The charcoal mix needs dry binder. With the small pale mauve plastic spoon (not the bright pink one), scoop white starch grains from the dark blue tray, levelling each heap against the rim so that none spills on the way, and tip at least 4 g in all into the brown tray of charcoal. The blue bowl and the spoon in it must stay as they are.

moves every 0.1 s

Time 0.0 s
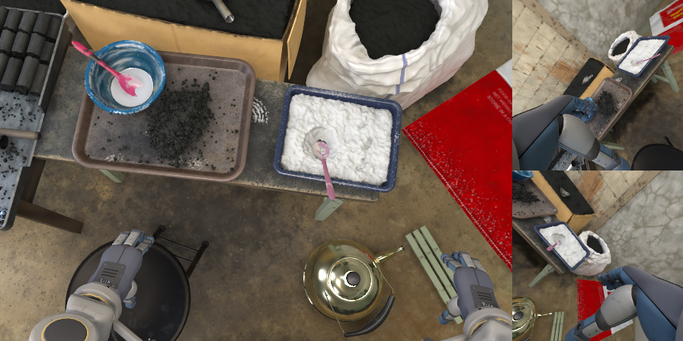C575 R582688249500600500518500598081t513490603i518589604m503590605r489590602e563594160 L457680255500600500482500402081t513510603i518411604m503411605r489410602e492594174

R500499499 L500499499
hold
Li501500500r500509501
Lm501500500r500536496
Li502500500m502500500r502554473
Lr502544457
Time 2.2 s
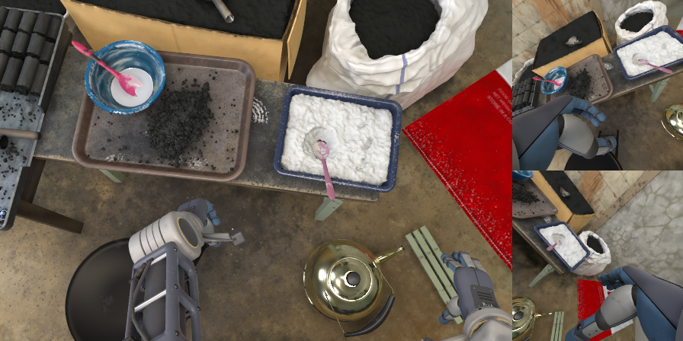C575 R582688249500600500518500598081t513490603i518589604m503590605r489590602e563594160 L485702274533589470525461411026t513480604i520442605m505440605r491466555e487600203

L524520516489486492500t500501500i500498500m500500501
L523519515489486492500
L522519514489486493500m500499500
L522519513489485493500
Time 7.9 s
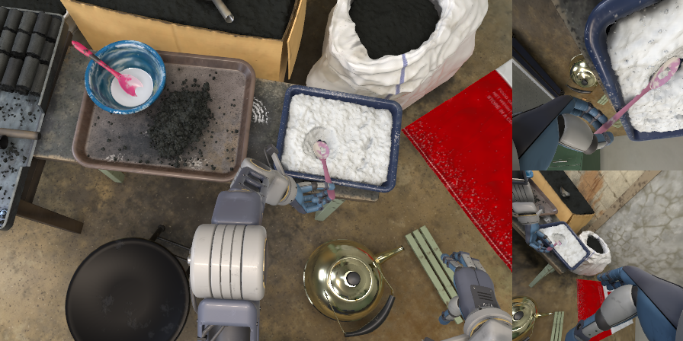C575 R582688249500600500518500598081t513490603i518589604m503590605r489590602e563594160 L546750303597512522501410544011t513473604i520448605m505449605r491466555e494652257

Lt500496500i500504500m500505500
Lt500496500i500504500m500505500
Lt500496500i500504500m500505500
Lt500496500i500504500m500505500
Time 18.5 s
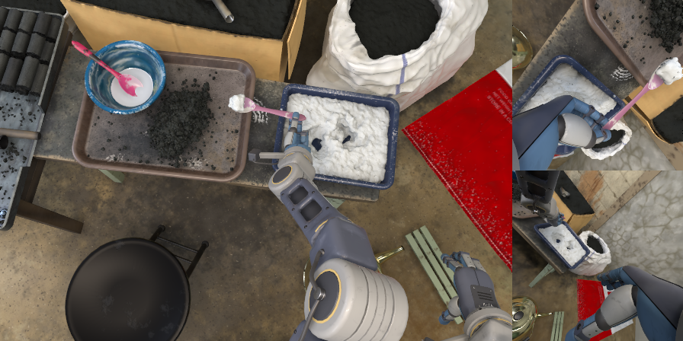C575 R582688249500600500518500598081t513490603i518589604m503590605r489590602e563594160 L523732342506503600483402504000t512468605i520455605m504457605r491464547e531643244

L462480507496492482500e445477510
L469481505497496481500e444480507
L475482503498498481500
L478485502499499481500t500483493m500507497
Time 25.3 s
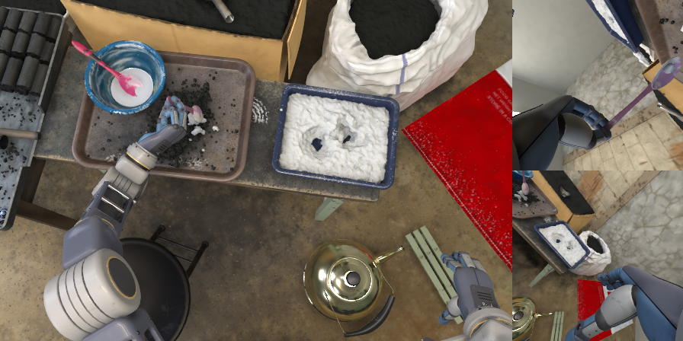C575 R582688249500600500518500598081t513490603i518589604m503590605r489590602e563594160 L458718343502501600404529501000t512468604i519456605m506456605r491464547e446661246

hold
Lt502483494i499506498
hold
hold
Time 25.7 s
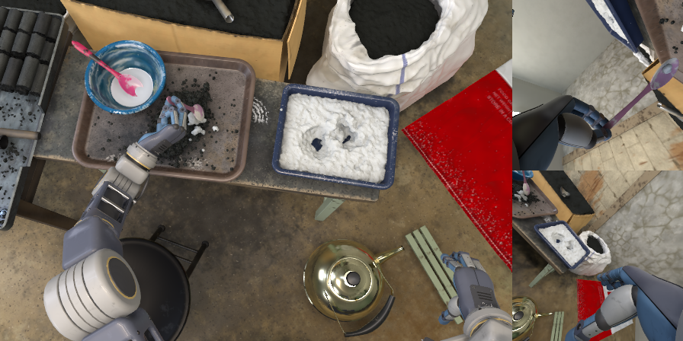C575 R582688249500600500518500598081t513490603i518589604m503590605r489590602e563594160 L458718343502501600404529501000t513467605i520455605m506456605r491464547e446661246

hold
hold
hold
hold
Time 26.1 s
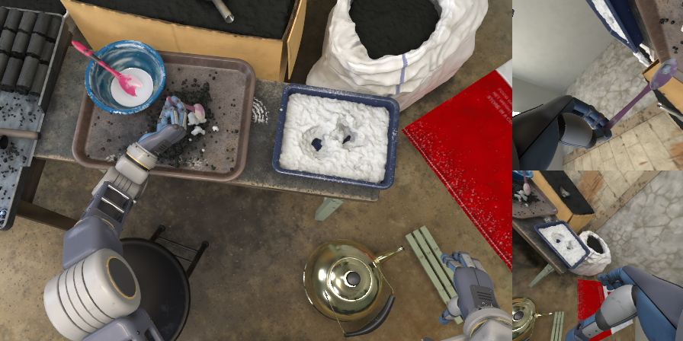C575 R582688249500600500518500598081t513490603i518589604m503590605r489590602e563594160 L458718343502501600404529501000t513467605i520455605m506456605r491464547e446661246

hold
hold
hold
hold
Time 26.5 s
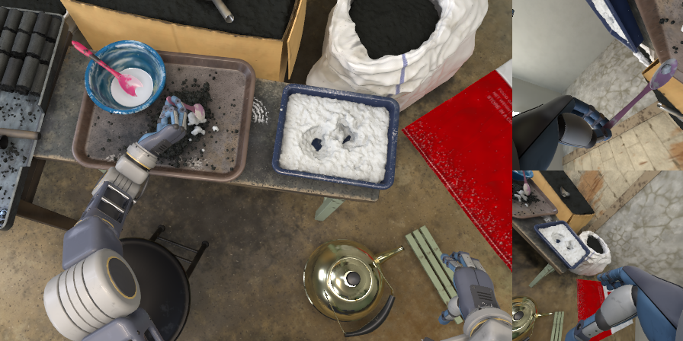C575 R582688249500600500518500598081t513490603i518589604m503590605r489590602e563594160 L458718343502501600404529501000t513467605i520455605m506456605r491464547e446661246

hold
hold
hold
hold
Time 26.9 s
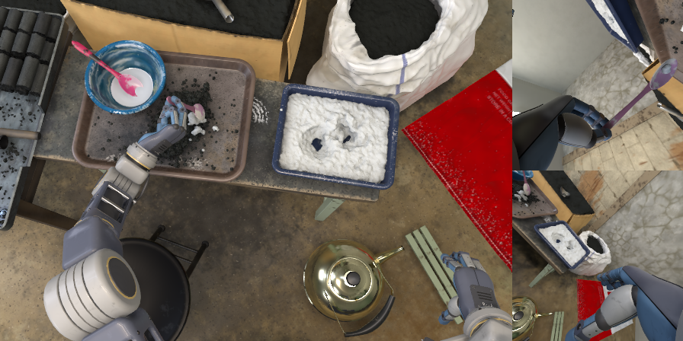C575 R582688249500600500518500598081t513490603i518589604m503590605r489590602e563594160 L458718343502501600404529501000t513467605i520455605m506456605r491464547e446661246

hold
hold
hold
hold
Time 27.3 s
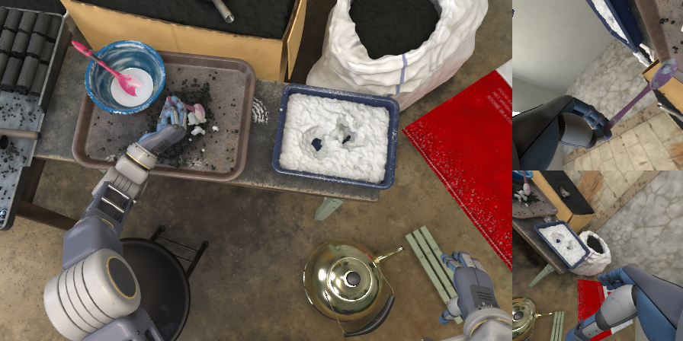C575 R582688249500600500518500598081t513490603i518589604m503590605r489590602e563594160 L458718343502501600404529501000t513467605i520455605m506456605r491464547e446661246

hold
hold
hold
hold
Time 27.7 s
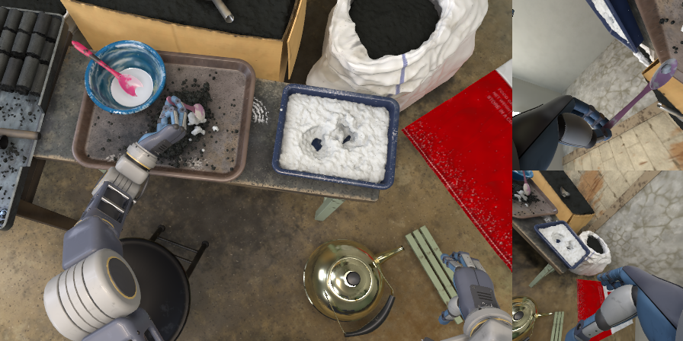C575 R582688249500600500518500598081t513490603i518589604m503590605r489590602e563594160 L458718343502501600404529501000t513467605i520455605m506456605r491464547e446661246

hold
hold
hold
hold
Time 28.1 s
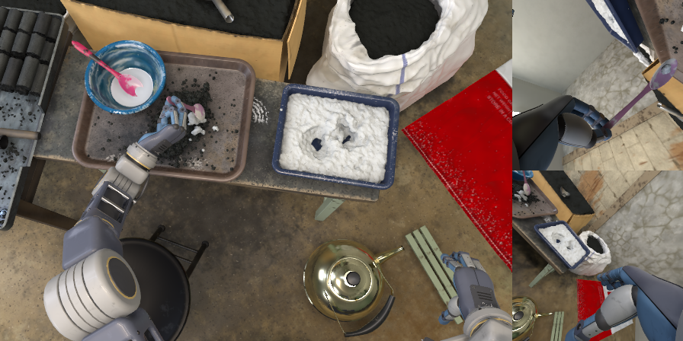C575 R582688249500600500518500598081t513490603i518589604m503590605r489590602e563594160 L458718343502501600404529501000t513467605i520455605m506456605r491464547e446661246

hold
hold
hold
hold
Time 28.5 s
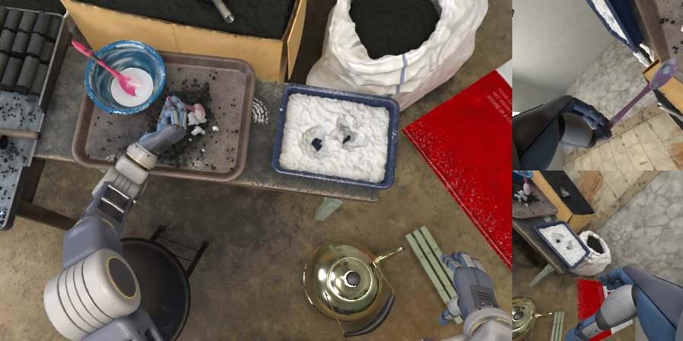C575 R582688249500600500518500598081t513490603i518589604m503590605r489590602e563594160 L458718343502501600404529501000t513467605i520455605m506456605r491464547e446661246

hold
hold
hold
hold
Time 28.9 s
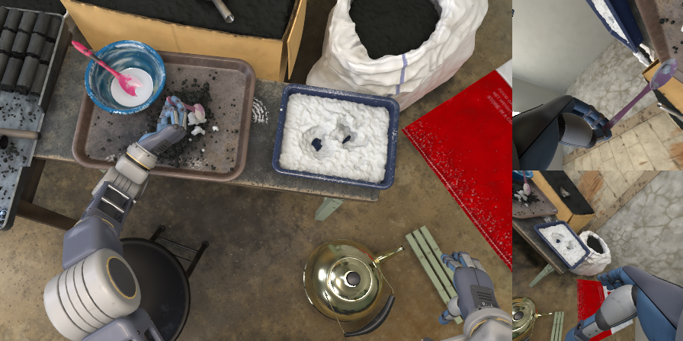C575 R582688249500600500518500598081t513490603i518589604m503590605r489590602e563594160 L458718343502501600404529501000t513467605i520455605m506456605r491464547e446661246

hold
hold
hold
hold
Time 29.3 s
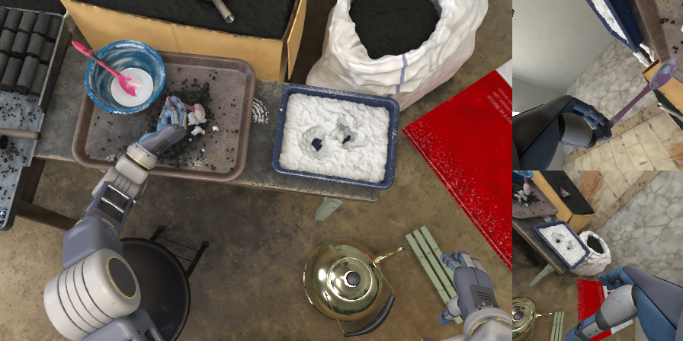C575 R582688249500600500518500598081t513490603i518589604m503590605r489590602e563594160 L458718343502501600404529501000t513467605i520455605m506456605r491464547e446661246

hold
hold
hold
hold
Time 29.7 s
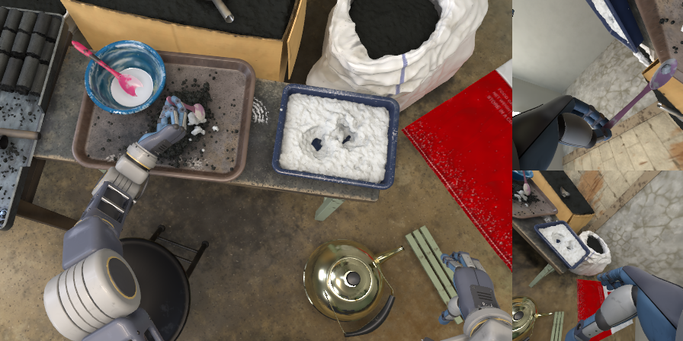C575 R582688249500600500518500598081t513490603i518589604m503590605r489590602e563594160 L458718343502501600404529501000t513467605i520455605m506456605r491464547e446661246

Lt502480491i498508496m498511493
L500499500t504470483i497513493m498516490e494502496
Lt504468481i496514493m497517489e482506489
Lt504467481e475510485
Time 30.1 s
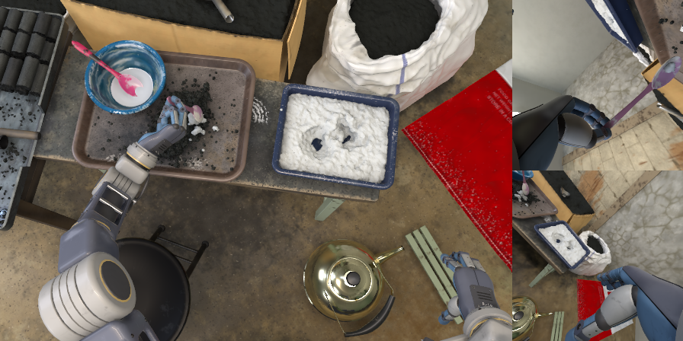C575 R582689249500600500518500598081t513490603i518589604m503590605r489590602e563594160 L458718344502501600404529501000t514467604i522456604m506457605r491464547e443662244

Le475511484
Li493511495e477512484
Le477516484
L500499499e479518485
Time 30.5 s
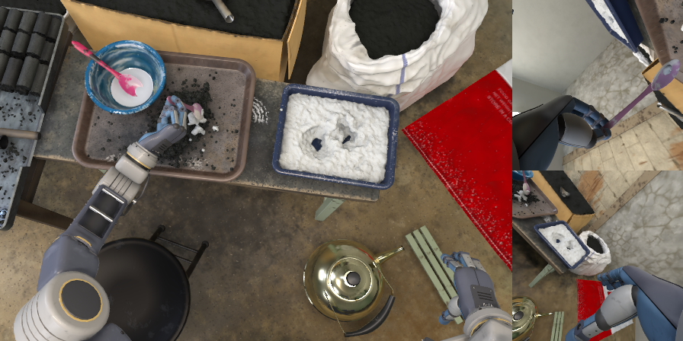C575 R582688249500600500518500598081t513490603i518589604m503590605r489590602e563594160 L458718344501501600404529501000t513466604i518455605m505457605r491464547e433668237

Li498517492e480519484
Le481522484
Le483524485
Le486524487
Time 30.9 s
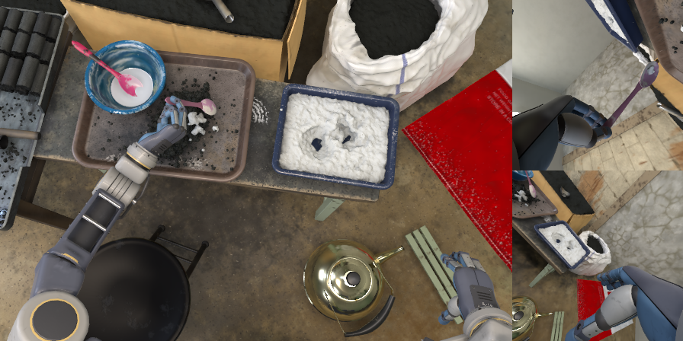C575 R582689249500600500518500598081t513490603i518589604m503590605r489590602e563594160 L458718344502501600404529501000t515466604i519454606m505458604r491464547e425677231

Le487525486
Le490527487
Le492526489
Lt502468482m498515490e494524490
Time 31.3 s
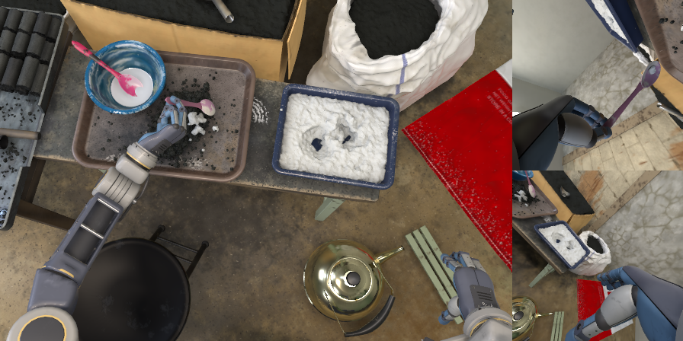C575 R582688249500600500518500598081t513490603i518589604m503590605r489590602e563594160 L459718344502501600404529501000t515466604i520454606m505458604r491464547e420688225

L500498499e495523489
L504497499500500502500e497514494
L508494499500501506500e499500499
L518491499500502511500
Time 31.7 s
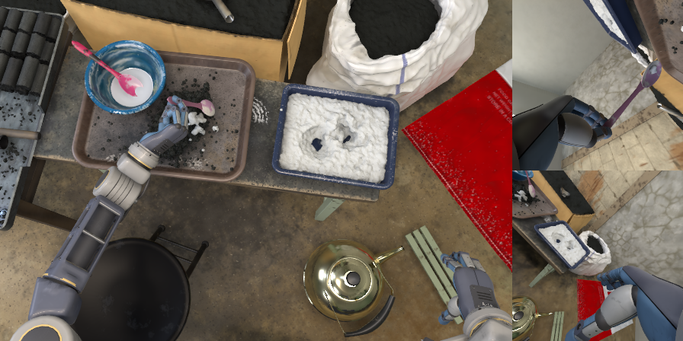C575 R582688249500600500518500598081t513490603i518589604m503590605r489590602e563594160 L460717343502502600403525502000t515466604i520455606m505458604r491464547e419693222

L526489498500502515500
L535489497500502518500
L540489496500502519500t501468482m498515491
L545490494500501519500
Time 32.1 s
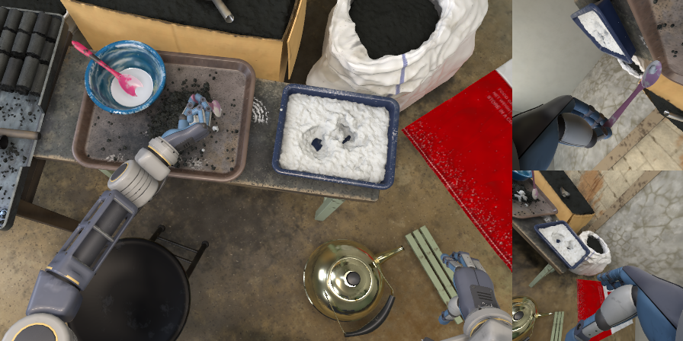C575 R582688249500600500518500598081t513490603i518589604m503590605r489590602e563594160 L474713343504503600400500504000t515466604i520455606m505458605r491464547e420685225

L550490492500501518500
L553491491499501516500
L554492491499502514500
L555494491498502512500e516510519
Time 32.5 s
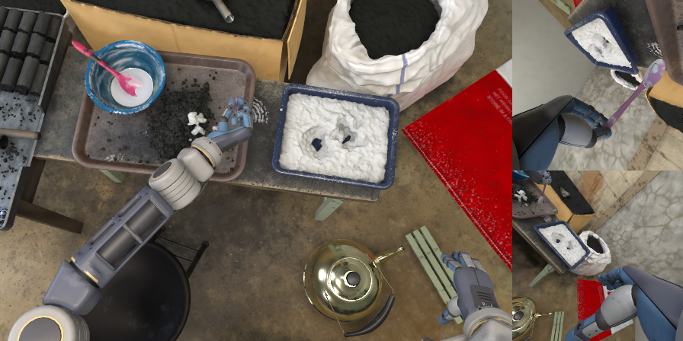C575 R582688249500600500518500598081t513490603i518589604m503590605r489590602e563594160 L496710340505505600403477506000t514466604i520455606m505457605r491464547e423688229

L555495491498501511500e520506522
Re500500500 L554495490498501510500
L554495489499502510500
L555498489499502509500
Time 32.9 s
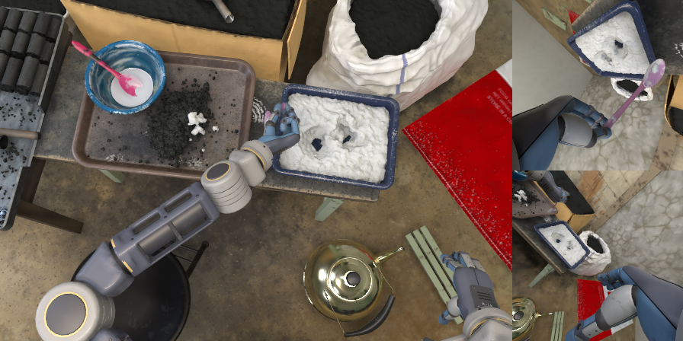C575 R582689249500600500518500598081t513490603i518589604m503590605r489590602e563594160 L519709336507508599408462509000t514466604i520455606m505457605r491464547e432689239

L555498489499501508500t500469482m498515490
L554501488498501507500
L554501488498501506500
L554502488498502505500
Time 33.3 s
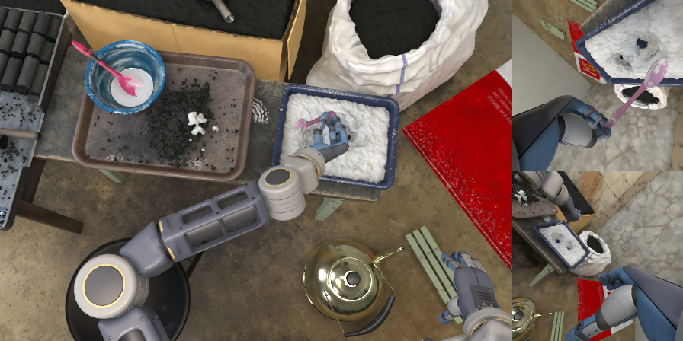C575 R582688249500600500518500598081t513490603i518589604m503590605r489590602e563594160 L539709332507511599412453512000t513466604i520455605m506457605r491464547e447688250

L554503488498502505500
L554503488498502505500
L554503488498501505500
L554504487499501504500
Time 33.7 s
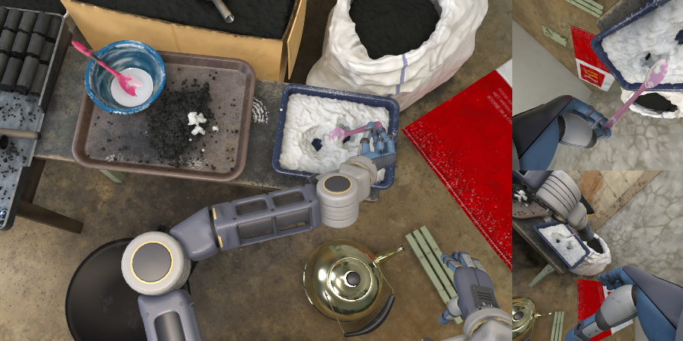C575 R582688249500600500518500598081t513490603i518589604m503590605r489590602e563594160 L566711327509515598417447516000t513466604i520455605m506457605r491464547e465686259

L553505487499501503500
L552508487
L549511487
L540518488
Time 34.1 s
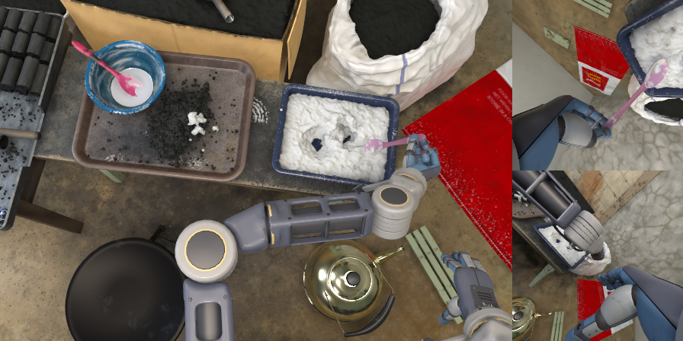C575 R582688249500600500518500598081t513490603i518589604m503590605r489590602e563594160 L588715322509517598418445517000t513466604i520455605m506457605r491464547e485688263

L529524491
L513525495
L498523499
L491520501500501502500
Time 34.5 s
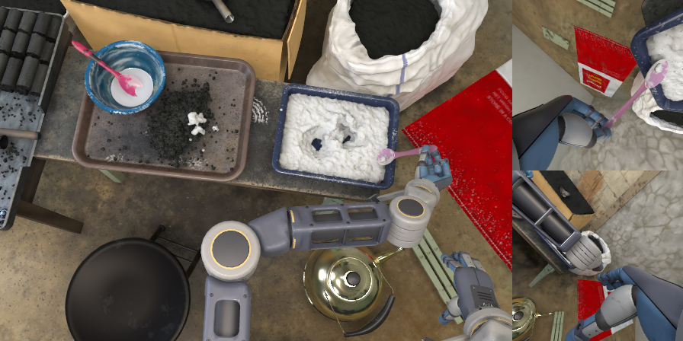C575 R582688249500600500518500598081t513490603i518589604m503590605r489590602e563594160 L594725320509517598418445517000t513466604i520455605m506457605r491464547e492695263

L492519501500501504500
L496521501499501508500
L500523501499501512500
L502522501499501514500
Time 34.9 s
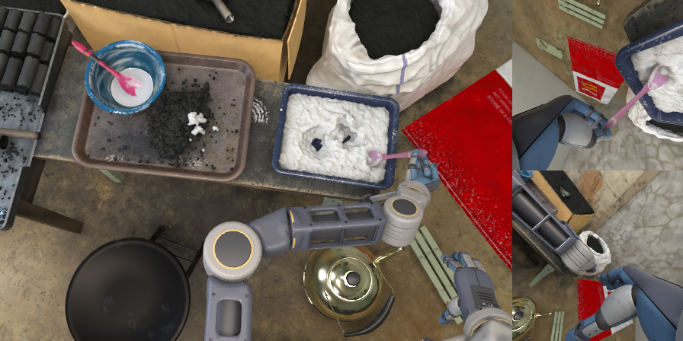C575 R582688249500600500518500598081t513490603i518589604m503590605r489590602e563594160 L593733320509518598424438519000t513466604i520455605m506457605r491464547e493695263

L502521501499502515500
L500518502498502514500i496515492m498517489
L499517501498502513500
L497513501498502511500
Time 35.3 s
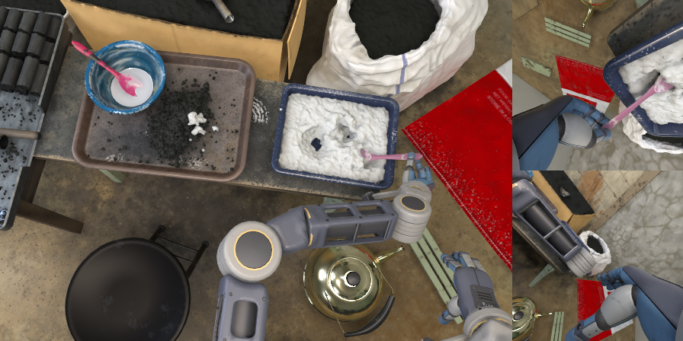C575 R582688249500600500518500598081t513490603i518589604m503590605r489590602e563594160 L593744321507522597441423522000t512467604i522457605m505456605r491464547e500692263

L495508501499501509500i494512494
L495505500500500509500
L496505499501500509500
L497502499502501509500t504469482i498515492
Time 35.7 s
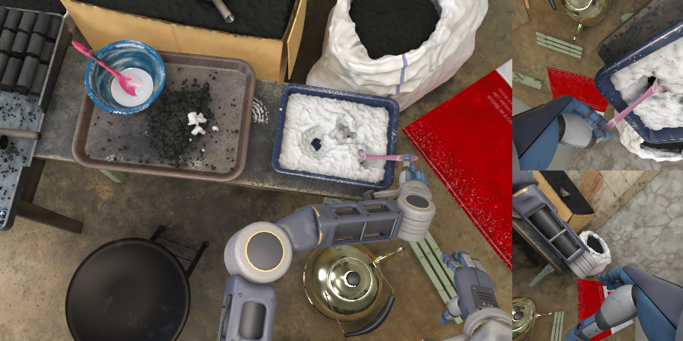C575 R582688249500600500518500598081t513490603i518589604m503590605r489590602e563594160 L591747322505524597452415523000t511466604i517456605m505456605r491464547e504690262

L499499498503501509500
L500496498503500509500e512498499
L501495498503500510500
L502494498504500511500
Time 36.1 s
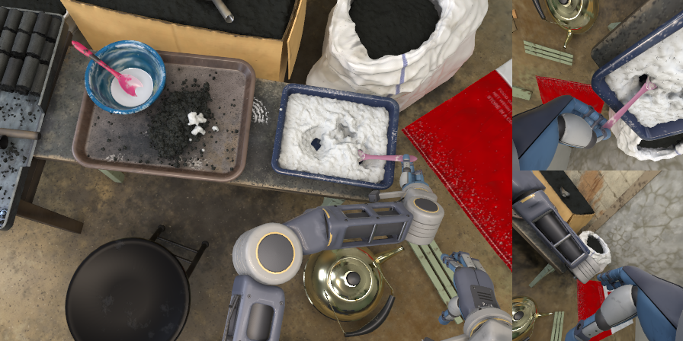C575 R582689249500600500518500598081t513490603i518589604m503590605r489590602e563594159 L591746321503520598464409520000t513466604i518455605m505457605r491464547e508688262

L503493497506500512500
L503492497506499513500
L503492498506499513500t501469483i497518491m499515490
L502492499505500511500
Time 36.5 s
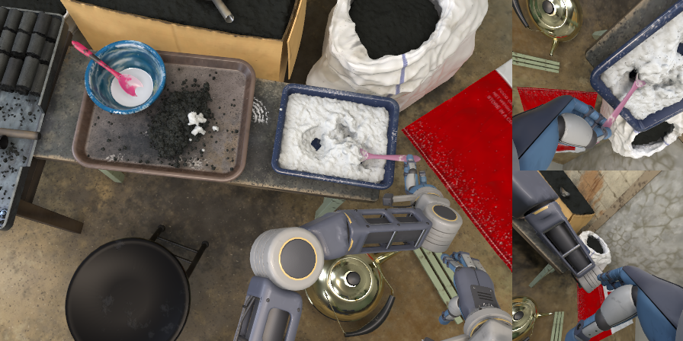C575 R582688249500600500518500598081t513490603i518589604m503590605r489590602e563594159 L592743320499512599482402512000t514466604i519454605m505459604r491464547e516685260

L501493499504500509500
L501495499503500506500i496516492
hold
hold
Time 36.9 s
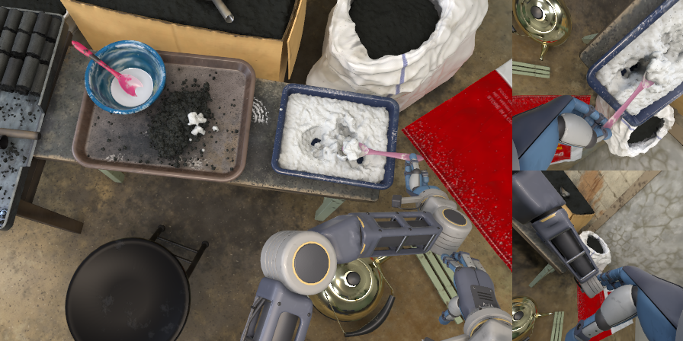C575 R582688249500600500518500598081t513490603i518589604m503590605r489590602e563594159 L593742320499508600491401508000t514467604i519455605m505459604r491464547e520684259

hold
hold
hold
Lt500468482i497517492m499514491
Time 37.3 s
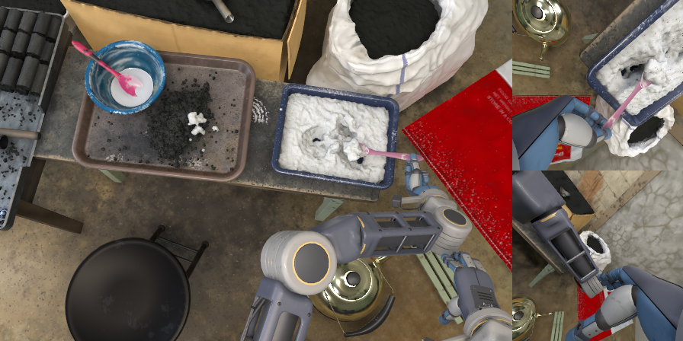C575 R582688249500600500518500598081t513490603i518589604m503590605r489590602e563594159 L593741320499508600490401508000t514467604i518455605m505459604r491464547e520684259

hold
hold
Li496515493
L499499499
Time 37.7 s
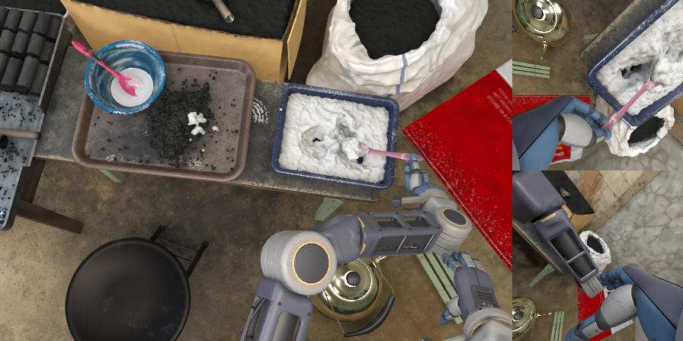C575 R582688249500600500518500598081t513490603i518589604m503590605r489590602e563594159 L593742320499508600490401508000t513467604i520456605m505458605r491464547e520684259

hold
hold
Li497516492
hold
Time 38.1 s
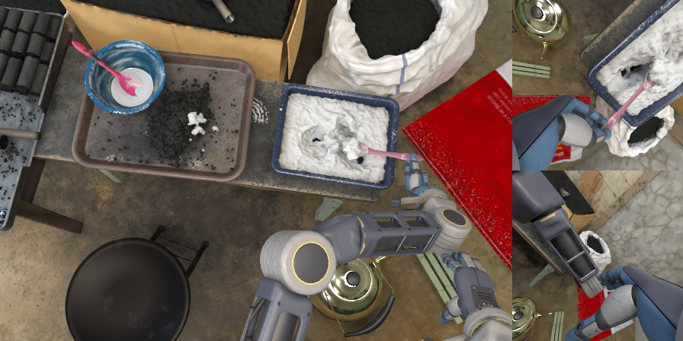C575 R582688249500600500518500598081t513490603i518589604m503590605r489590602e563594159 L593742320499508600490401508000t513467604i519455605m505458605r491464547e520684259

hold
hold
hold
hold
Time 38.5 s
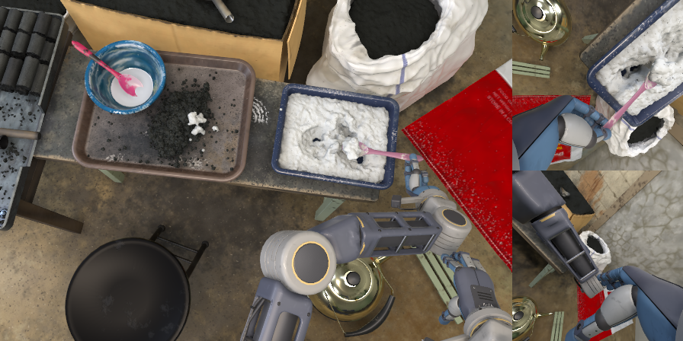C575 R582688249500600500518500598081t513490603i518589604m503590605r489590602e563594159 L593742320499508600490401508000t513467604i519456605m505458605r491464547e520684259

hold
hold
hold
hold
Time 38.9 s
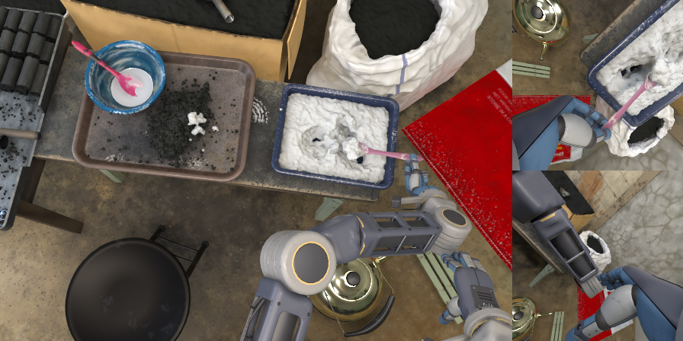C575 R582688249500600500518500598081t513490603i518589604m503590605r489590602e563594159 L593742320499508600490401508000t513467604i519456605m505458605r491464547e520684259

hold
hold
hold
hold
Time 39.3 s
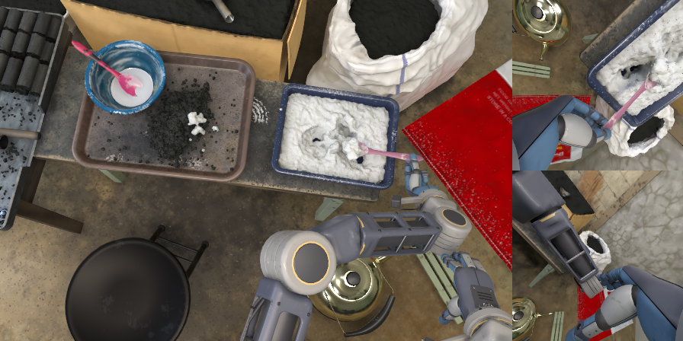C575 R582688249500600500518500598081t513490603i518589604m503590605r489590602e563594159 L593742320499508600490401508000t513467604i519456605m505458605r491464547e520684259

hold
hold
hold
hold
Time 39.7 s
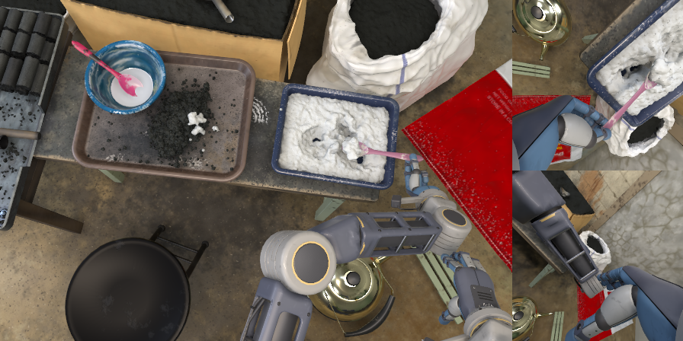C575 R582688249500600500518500598081t513490603i518589604m503590605r489590602e563594159 L593742320499508600490401508000t513467604i519456605m505458605r491464547e520684259

hold
hold
hold
hold
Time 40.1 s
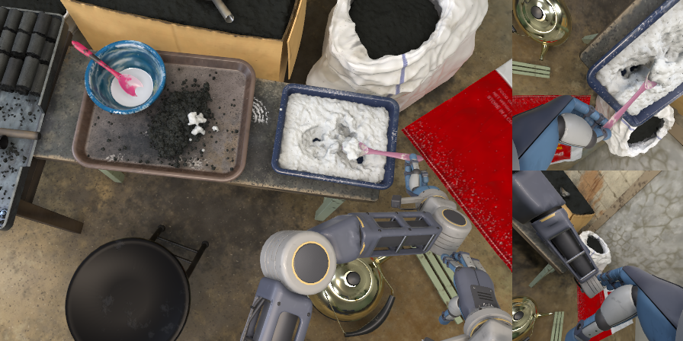C575 R582688249500600500518500598081t513490603i518589604m503590605r489590602e563594159 L593742320499508600490401508000t513467604i519456605m505458605r491464547e520684259

hold
hold
hold
hold
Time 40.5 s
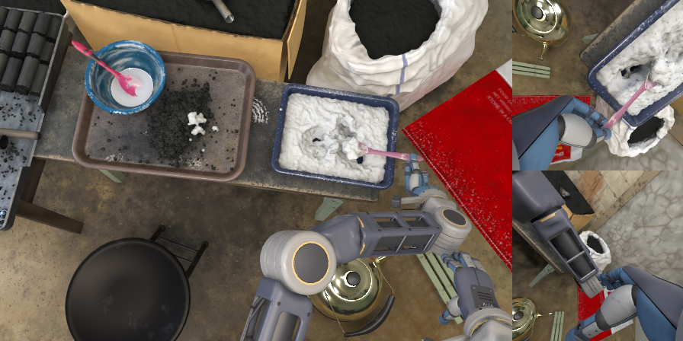C575 R582688249500600500518500598081t513490603i518589604m503590605r489590602e563594159 L593742320499508600490401508000t513467604i519456605m505458605r491464547e520684259

hold
hold
hold
Lt499468482m499514491
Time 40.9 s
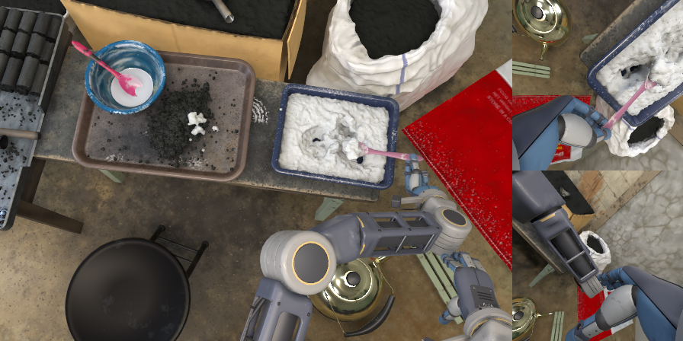C575 R582688249500600500518500598081t513490603i518589604m503590605r489590602e563594159 L593742320499508600490401508000t513467604i519456605m505458605r491464547e520684259

hold
hold
hold
hold
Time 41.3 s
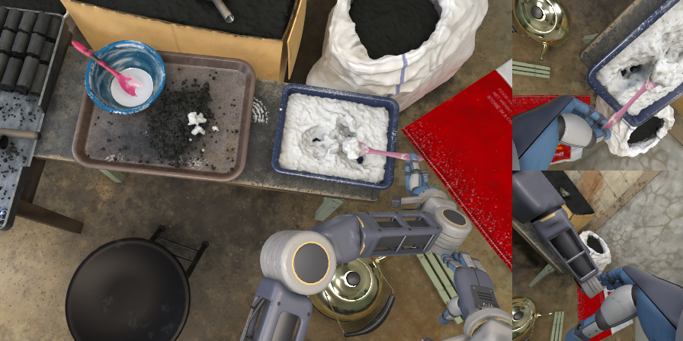C575 R582688249500600500518500598081t513490603i518589604m503590605r489590602e563594159 L593742320499508600490401508000t512467604i519456605m505458605r491464547e520684259

hold
hold
hold
hold
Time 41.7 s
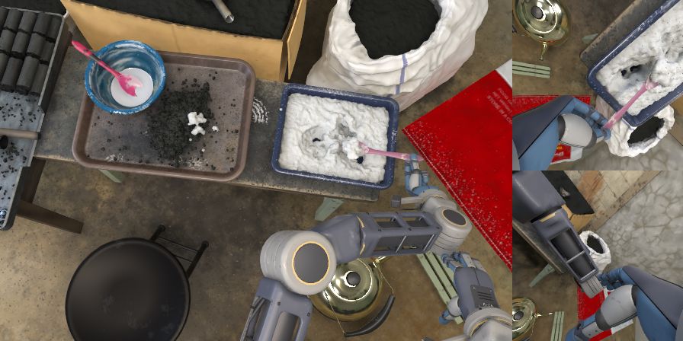C575 R582688249500600500518500598081t513490603i518589604m503590605r489590602e563594159 L593742320499508600490401508000t512467604i519456605m505458605r491464547e520684259

hold
hold
hold
hold
